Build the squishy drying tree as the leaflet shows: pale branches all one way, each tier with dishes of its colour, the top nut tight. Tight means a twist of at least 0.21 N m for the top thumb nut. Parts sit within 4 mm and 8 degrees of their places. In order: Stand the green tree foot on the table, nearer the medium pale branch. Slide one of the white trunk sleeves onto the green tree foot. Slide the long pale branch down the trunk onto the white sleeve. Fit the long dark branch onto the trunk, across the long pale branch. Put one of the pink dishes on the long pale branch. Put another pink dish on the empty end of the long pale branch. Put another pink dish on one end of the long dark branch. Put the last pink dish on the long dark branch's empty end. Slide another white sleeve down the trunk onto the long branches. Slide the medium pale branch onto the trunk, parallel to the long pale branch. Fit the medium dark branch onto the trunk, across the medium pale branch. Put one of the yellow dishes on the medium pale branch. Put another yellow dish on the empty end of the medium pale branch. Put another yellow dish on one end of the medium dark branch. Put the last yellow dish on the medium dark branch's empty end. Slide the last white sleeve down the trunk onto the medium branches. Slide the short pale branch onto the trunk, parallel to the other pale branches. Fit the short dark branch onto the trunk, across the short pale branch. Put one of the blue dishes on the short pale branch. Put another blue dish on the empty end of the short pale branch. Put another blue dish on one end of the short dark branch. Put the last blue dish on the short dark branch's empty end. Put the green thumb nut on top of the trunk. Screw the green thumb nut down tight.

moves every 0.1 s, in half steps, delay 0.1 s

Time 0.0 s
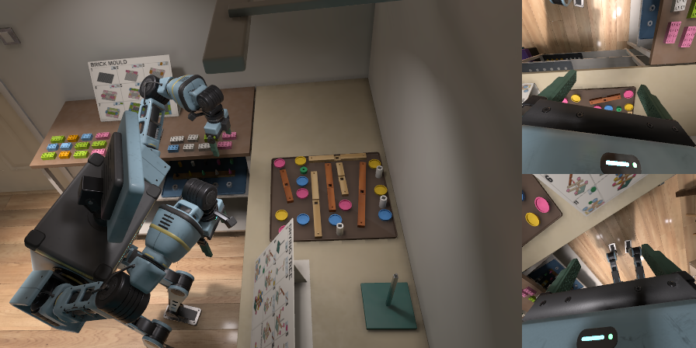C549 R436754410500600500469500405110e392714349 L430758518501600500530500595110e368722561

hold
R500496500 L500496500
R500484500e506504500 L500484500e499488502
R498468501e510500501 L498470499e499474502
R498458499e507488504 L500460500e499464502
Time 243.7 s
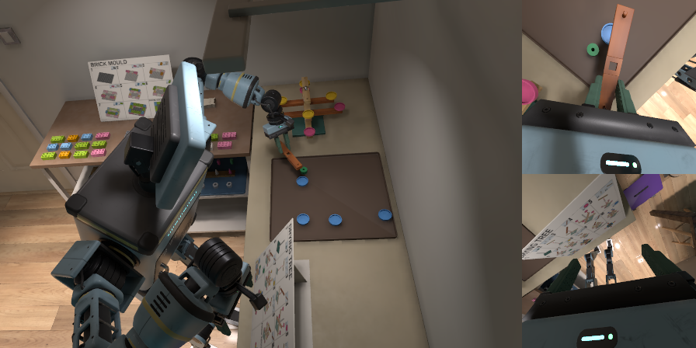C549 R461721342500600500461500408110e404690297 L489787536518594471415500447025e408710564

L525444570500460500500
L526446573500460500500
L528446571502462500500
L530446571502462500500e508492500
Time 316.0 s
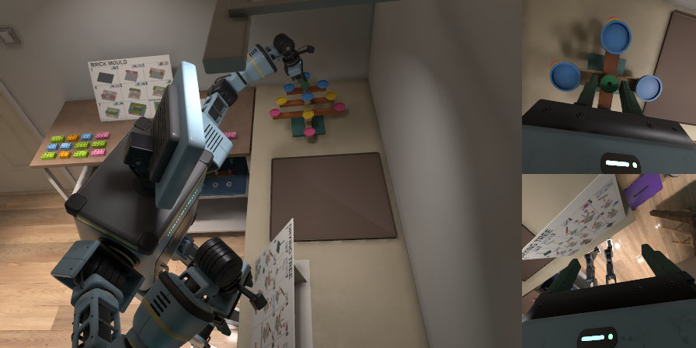C549 R461721342500600500461500408110e403689297 L514761600534594499497500400039e432735564

L498500502503498535500
L500500500502500529500
L500498500502500523500
L498498502501500516500
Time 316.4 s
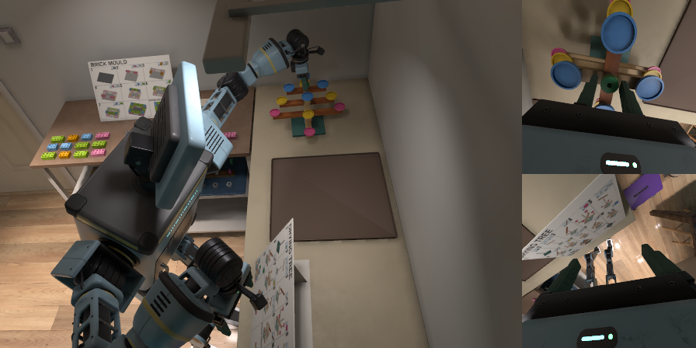C549 R461721342500600500461500408110e403689297 L514761599510600500497500400039e444726561

L498500500500500510500
L500500500501500506500
hold
hold
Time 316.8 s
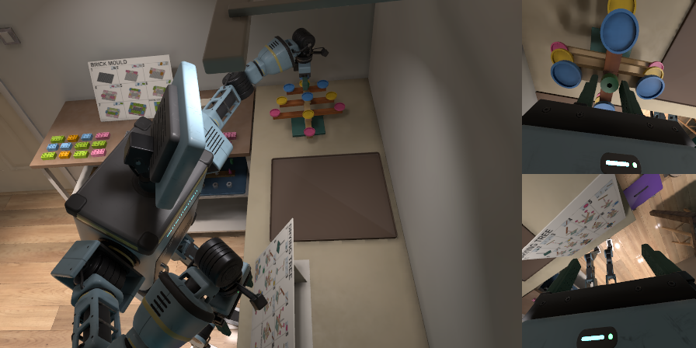C549 R461721342500600500461500408110e403689297 L513761599501600500497500400039e449723560

hold
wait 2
L500500500500454500500
L500500500502410498500
L500500500502394498500
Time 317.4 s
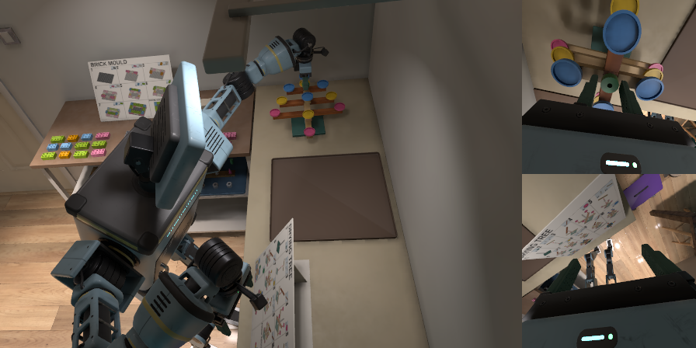C549 R461721342500600500461500408110e403689297 L513761599500600500511500401039e449723560

L498500500502392498500
L500500500502392498500
L500500500502392498500
L500500500502392498500
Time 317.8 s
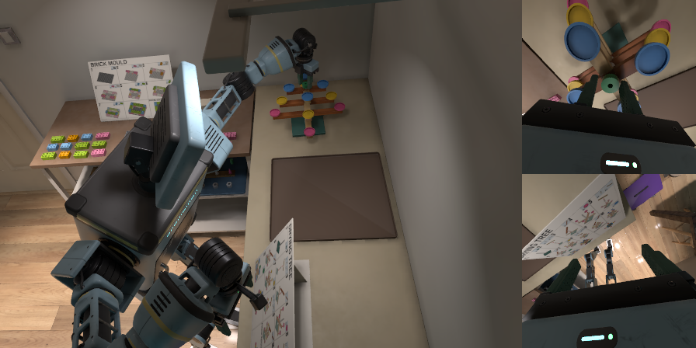C549 R461721342500600500461500408110e403689297 L513761599500600501579500439039e449724560

L500500500502392498500
L500500500500392498500
L500500500500392498500
L500500500502392498500
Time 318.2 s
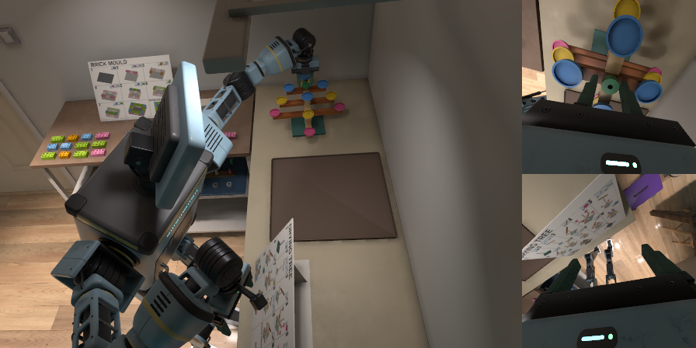C549 R461721342500600500461500408110e403689297 L513761599500600500599500515039e449724560

L500500500502392498500
L500500500502394498500
L500500500502394498500e497496504
L500500500502392498500
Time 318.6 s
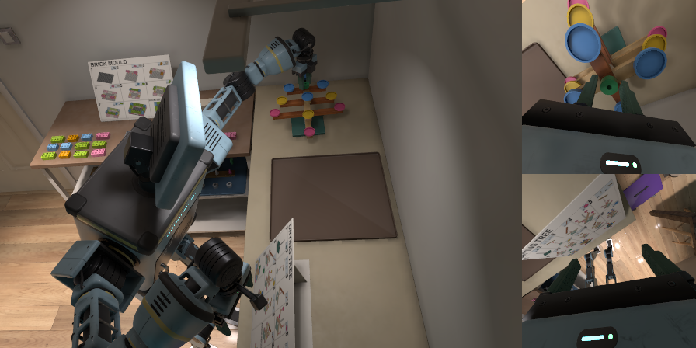C549 R461721342500600500461500408110e403689297 L513761600500600501557499582039e449724559

L500500500500398498500
L502500500500436498500
L500500500500478500500
hold
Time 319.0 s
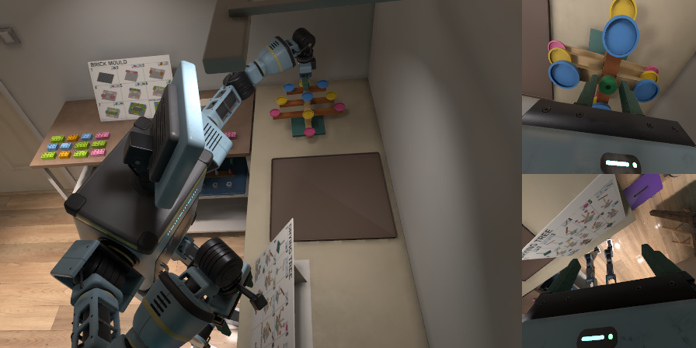C549 R461721342500600500461500408110e403689297 L513761600501600501493499600039e449724560

hold
hold
L502500498500500500483
hold
L502500498
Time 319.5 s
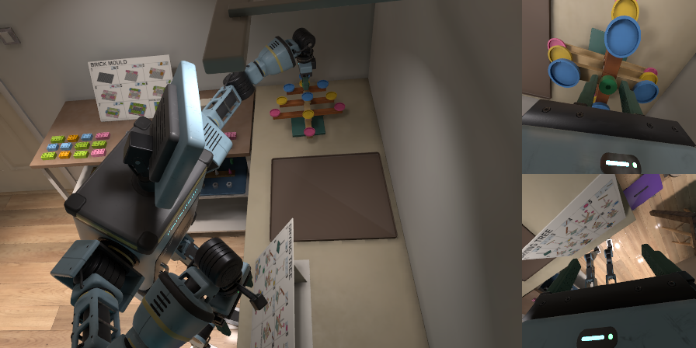C549 R461721342500600500461500408110e403689297 L513761599500600500492500600034e449724560

hold
hold
L502502500500500500493
L502502500500500500504
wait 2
L502502500500546500500
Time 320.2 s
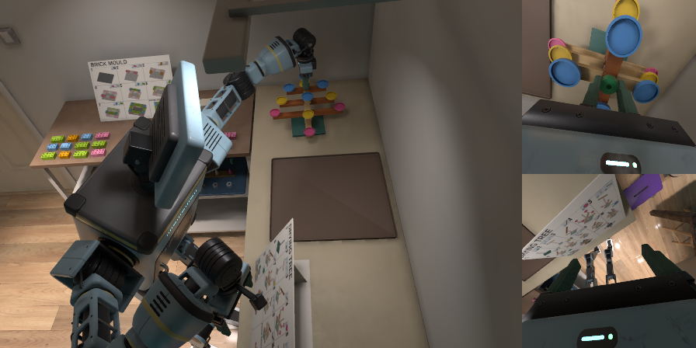C549 R461721342500600500461500408110e403689297 L513761599500600500492500600029e450724559

L502502500498594502500
L502502500498612502500
L502502498498612502500
L500502498498612502500
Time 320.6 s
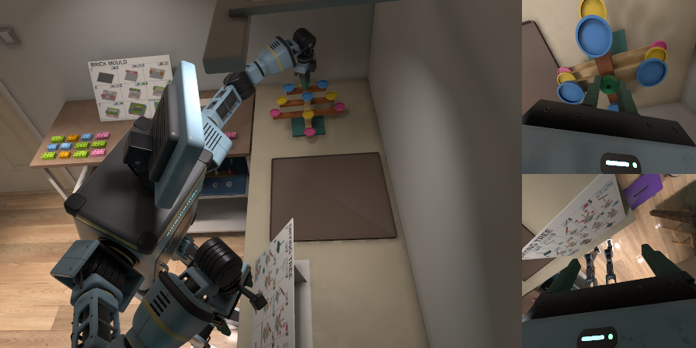C549 R461721342500600500461500408110e403689297 L514761599500600501554499584029e450724559

L500502498498614502500
L500502498498614502500
L500502498497612504500
L498502498497612504500
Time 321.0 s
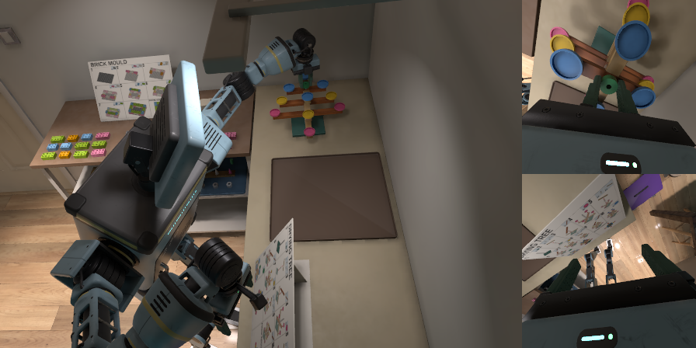C549 R461721342500600500461500408110e403689297 L514761600501600501599499516029e449724560

L498500498497614504500
L498500498497614505500
L498500498497612505500
L498500498497612505500e502490500
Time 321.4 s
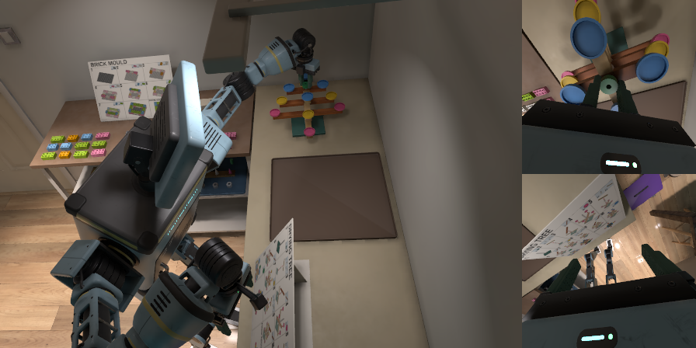C549 R461721342500600500461500408110e403689297 L514761599502600501578499437029e449725560

L498500498499612506500
L496500497499612504500
L496500499499610504500
L496500499499610504500
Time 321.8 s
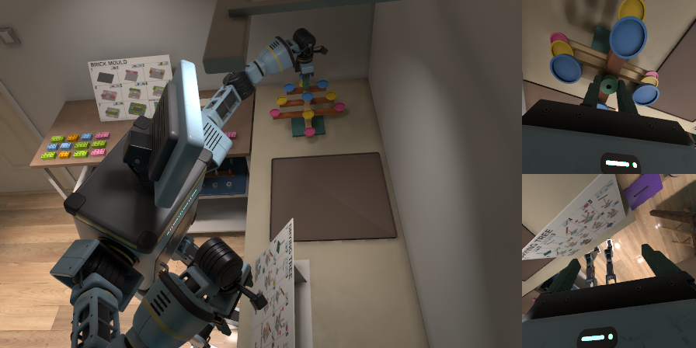C549 R461721342500600500461500408110e403689297 L514761599502600500505500400029e449724560

L496500499499612504500
L498500500499612504500
L498500500499612504500
L498500502499612504500
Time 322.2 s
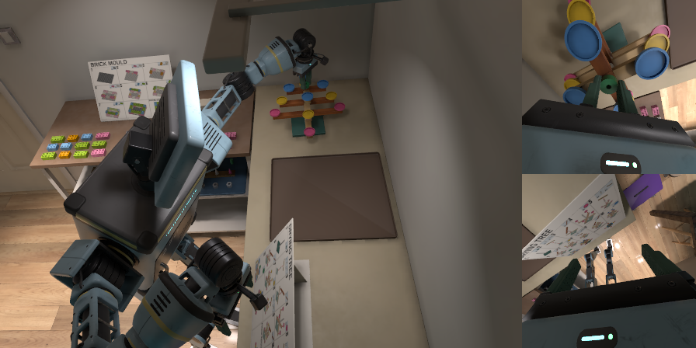C549 R461721342500600500461500408110e403689297 L514761599501600501429501429029e449724560

L498500502497610504500
L498502502497610504500
L498502502497612504500
L498502502499612506500
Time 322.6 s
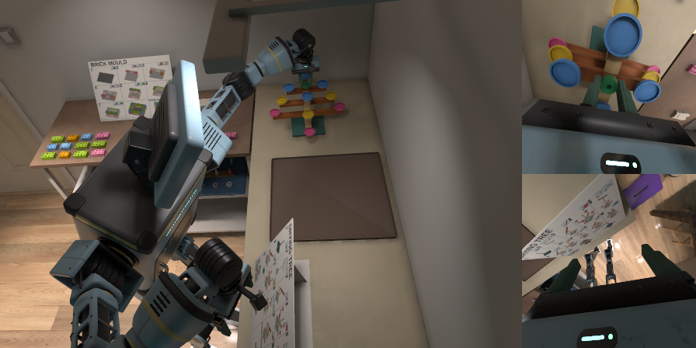C549 R461721342500600500461500408110e403689297 L514761599502600501400502505029e449724560

L500502502499604506500
L500502502499564504500
L500500502502524502500
L500500502502504502500
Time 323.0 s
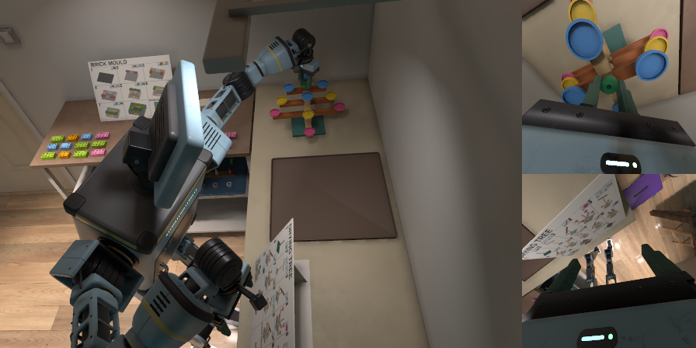C549 R461721342500600500461500408110e403689297 L514761599502600500420501561029e449724560

hold
L500500500500500500500
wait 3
L500500500500500500511
hold
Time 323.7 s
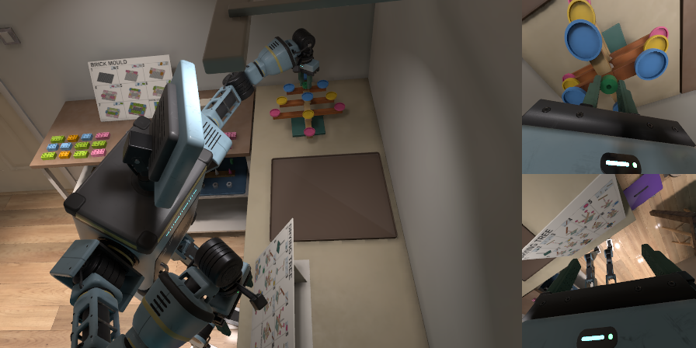C549 R461721342500600500461500408110e403689297 L514761599502600500421501561029e449724560

L500500502502498502500
hold
L500500500500496502500
L500500500500462500500
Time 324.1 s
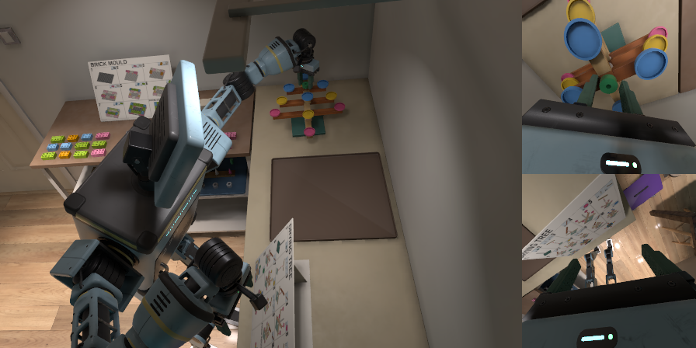C549 R461721342500600500461500408110e403689297 L514761599501600501420500561040e449724560

L500500500502418498500
L500500500502396498500
L500500500500390498500
L500500500500388498500
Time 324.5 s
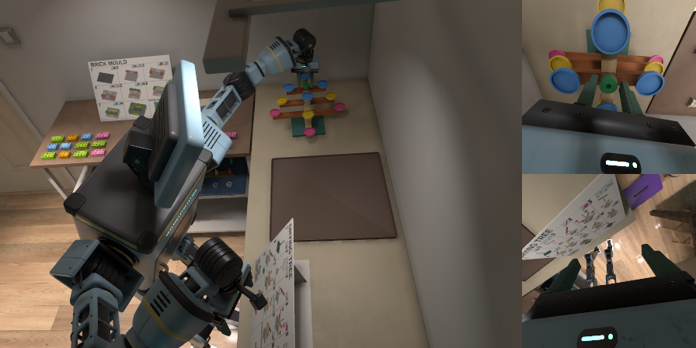C549 R461721342500600500461500408110e403689297 L514761599500600501400500505040e449724559

L500500500502388498500
L500500500502390498500
L500500500502390498500
L500500500502388498500
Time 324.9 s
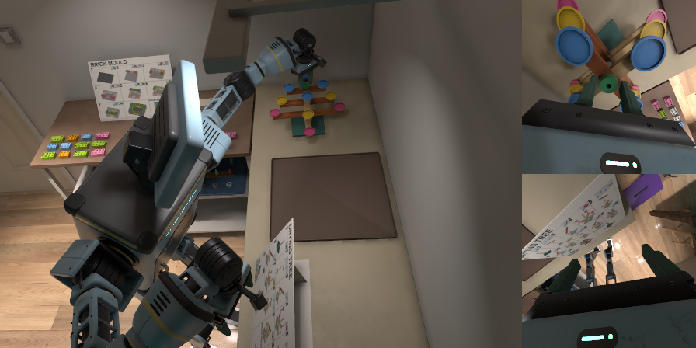C549 R461721342500600500461500408110e403689297 L514761599500600500430500429040e450724559

L500500500502388498500
L500500500502388498500
L500500500502388498500
L500500500502390498500
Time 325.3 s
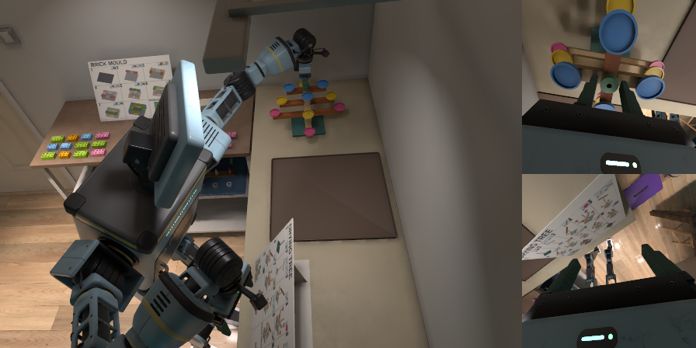C549 R461721342500600500461500408110e403689297 L513761599500600501506501400040e450725559

L500500498502390498500
L500500500502388498500
L500500500502388498500
L500500500502388498500e499494504
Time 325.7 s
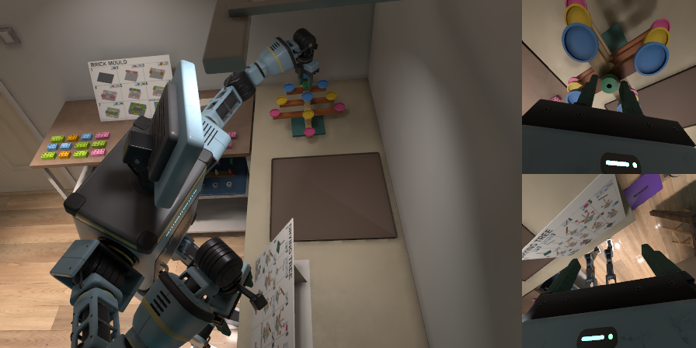C549 R461721342500600500461500408110e403689297 L514761599500600501578500438040e450725559

L500500500502390498500
L500500500502390498500
L502500500503388496500
L500500500502388498500
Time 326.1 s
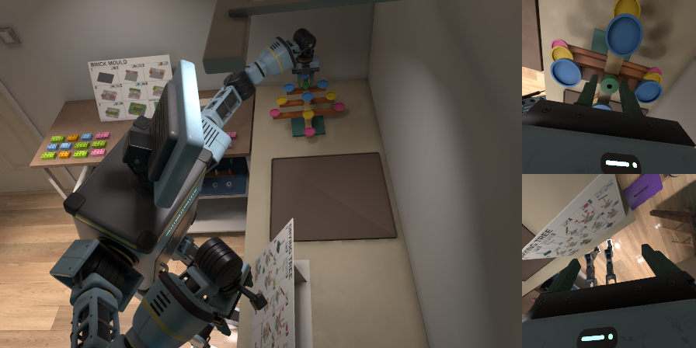C549 R461721342500600500461500408110e403689297 L514761599500600501599500516040e450724559

L500500500500388498500
L500500500500388498500
L500500500502390498500
L500500500502390498500
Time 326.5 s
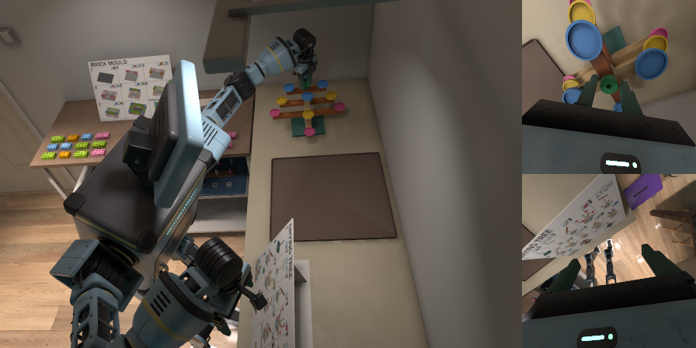C549 R461721342500600500461500408110e403689297 L514761599500600500554500584040e450725559

L500500500502392498500
L500500500500426498500
L500500500500470500500
hold
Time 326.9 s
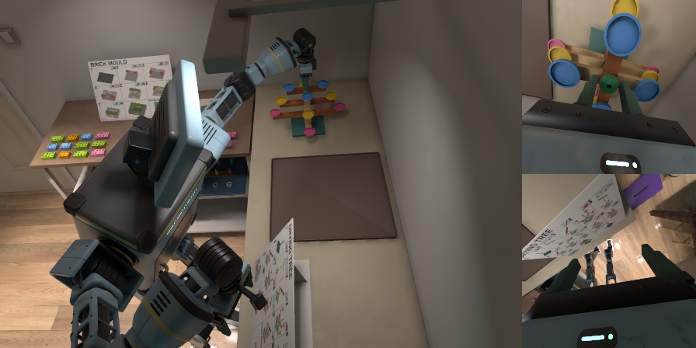C549 R461721342500600500461500408110e403689297 L514761599501600501493500600040e450725559

L500500500500500500483
hold
hold
hold
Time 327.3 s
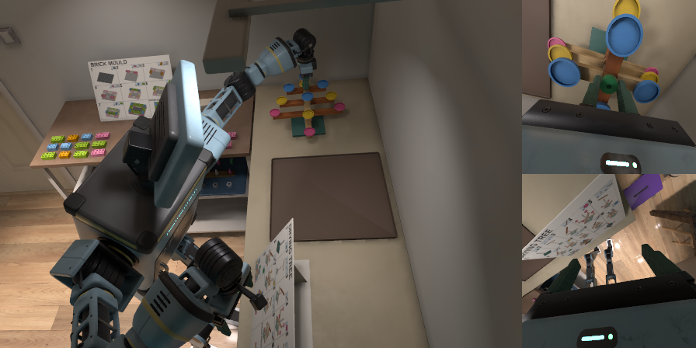C549 R461721342500600500461500408110e403689297 L514761599500600500492500600029e450725559

hold
L500500500500500500493
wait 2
L500500500500546500500
L500500500498594502500
L500500500498610502500
L500500500498610502500
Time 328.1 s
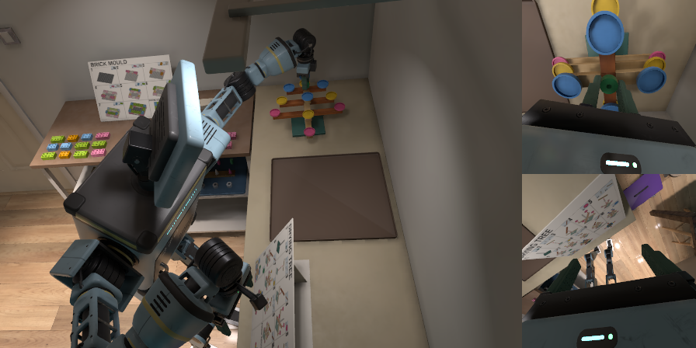C549 R461721342500600500461500408110e403689297 L514761599501600501536499593029e450725559

L500500500498612502500
L498502500497612504500
L498502500497612504500
L498502500497612504500
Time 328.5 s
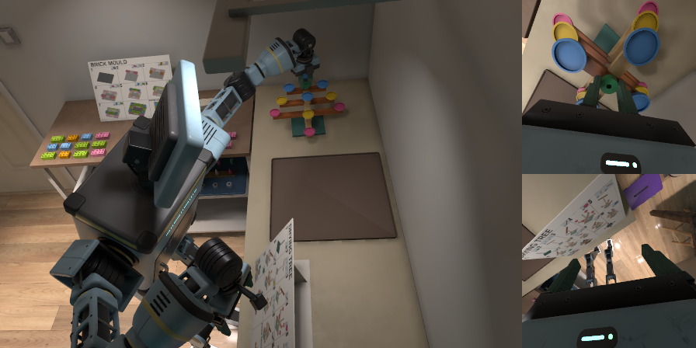C549 R461721342500600500461500408110e403689297 L514761599501600501593499536029e450726559

L498500500497612504500e499490504
L498500500499612504500
L498502500499610504500
L498500500499610504500
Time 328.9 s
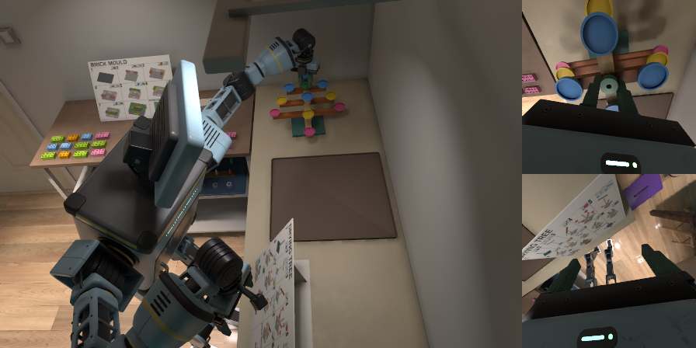C549 R461721342500600500461500408110e403689297 L514761599502600501589499455029e449725560

L498500500499612504500
L498500500499612504500
L498500500499612504500
L498502500499612504500
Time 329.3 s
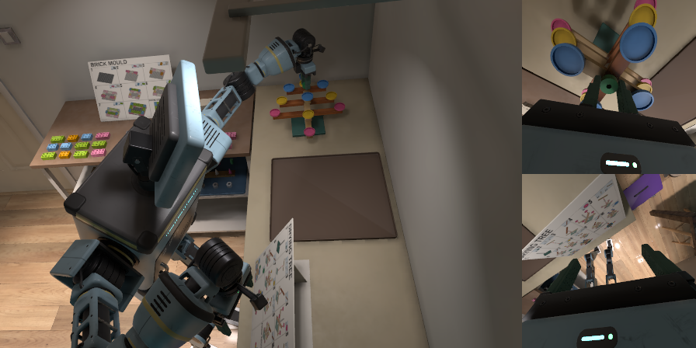C549 R461721342500600500461500408110e403689297 L514761599502600500526500403029e449725560

L498502500499612504500
L498502500499612504500
L498502500499610504500
L498502500497610504500
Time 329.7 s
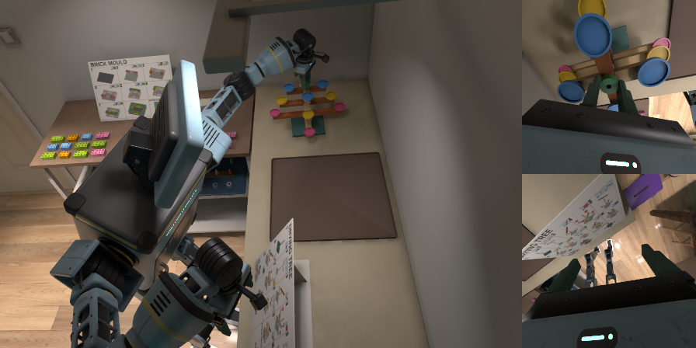C549 R461721342500600500461500408110e403689297 L514761599501600501446501416029e449725559

L498502500497612504500
L498500500497612504500
L498500500497612504500
L498500500497612504500
